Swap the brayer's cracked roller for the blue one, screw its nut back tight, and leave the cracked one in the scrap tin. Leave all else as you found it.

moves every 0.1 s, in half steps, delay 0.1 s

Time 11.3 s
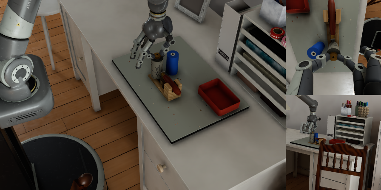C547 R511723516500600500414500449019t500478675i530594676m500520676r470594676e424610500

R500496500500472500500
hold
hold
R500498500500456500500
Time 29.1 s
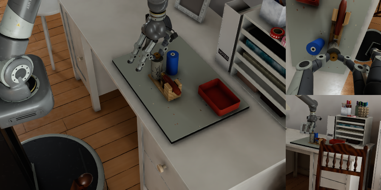C547 R511723516500600499434500425019t500478675i530611667m500520677r470609670e424610500

R500498500502394500500i500492505r500496502
R500498500500396500500i500492504r500494503
R500498500500396500500i500492504r500496502
R500498498500396500500i500493504r500495503
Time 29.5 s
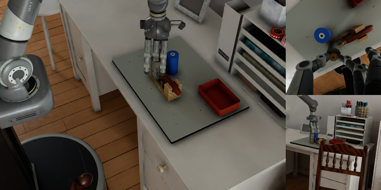C547 R511723516500600500508500400019t500478675i530601672m500520677r470603672e426609495

R500498498500396500500r500494503
R500498500502396500500i500496503r500495503
R500498500502396500500
R500498498500396500500i500497501m500454473r500498501
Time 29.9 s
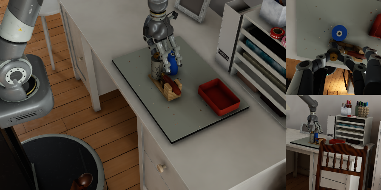C547 R511723516500600500577500436019t500478675i530597676m500520677r470599675e427608490

R498498498500396500500
R500498498500396500500
R500498498500396500500
R500498498500396502500
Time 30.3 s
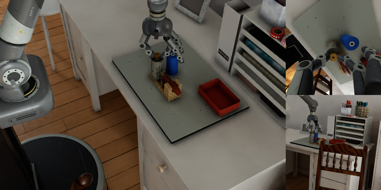C547 R511723516501600500599499511019t500478675i530595676m500520677r470597676e428608486

R500498498500396502500
R500498500500396500500
R500498500500396500500
R500498500500396500500
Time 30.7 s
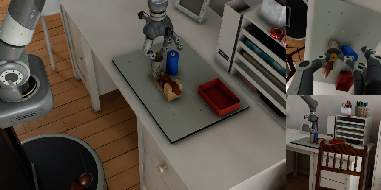C547 R511723516500600500562500578019t500478675i530595676m500520677r470597676e430608482

R500498500500396500500
R500498500500396500500
R500498500500396502500
R500498500498396500500
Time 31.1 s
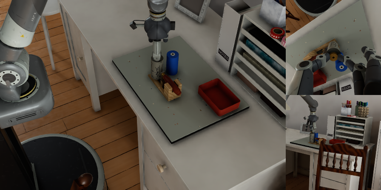C547 R511723516500600500487500599019t500478675i530595676m500520677r470597676e432608478

R500498500500396500500
R500498500500396500500
R502498500500396500500
R500498500498396500500
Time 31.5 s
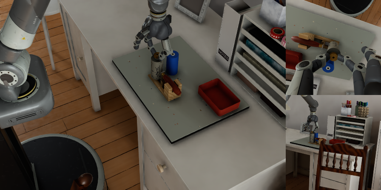C547 R511723516500600500420500560019t500478675i530595676m500520677r470597676e434609474

R498498500498396500500
R500498500500396500500
R500498500500420500500t500515494m500475489
R500498500500462498500t500499500m500499500
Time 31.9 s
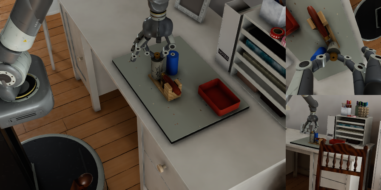C547 R511723516500600500400500492019t500478675i530595676m500520677r470597676e436610470

Rt500498500m500501500
Rt500498500m500502500
R500500500500526500500t500497500m500503500
R500500500500566500500t500495500i500509496m500504500r500508496
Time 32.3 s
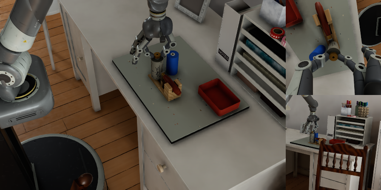C547 R511723516500600500400500495025t500475675i530595676m500523678r470597676e435609470

R500500500500594500500t500495500i500516491m500505500r500516491
R500500500500602500500i500517491r500521487
R500498500500604500500i500516490m500502500r500517488
R500498500500604500500i500513491r500511491
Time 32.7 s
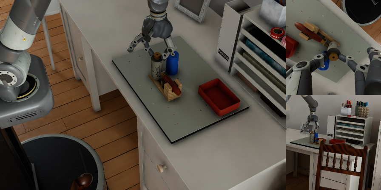C547 R511723516500600500424500565034t500470675i530612667m500528678r470616664e433609474

R498500500500602500500i500512491r500508493
R498500500500602500500r500505496
R500500500500602500500i500505496r500505496
R500500498500602500500r500504496
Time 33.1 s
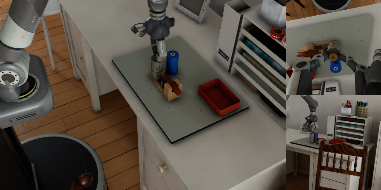C547 R511722516500600500492500600034t500470675i530624658m500528678r470623659e432608478

R500500500500602500500
R500500500500602500500r500502498
R500500500500600500500r500503497
R500500500500602500500
